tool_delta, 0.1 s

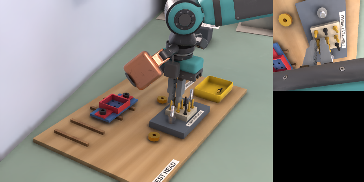R 122 507 938, 0 100 0, 85 0 -52, 9. Camera 575, 2 46 89, 100 -5 0

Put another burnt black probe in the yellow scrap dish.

R500500492500500500501
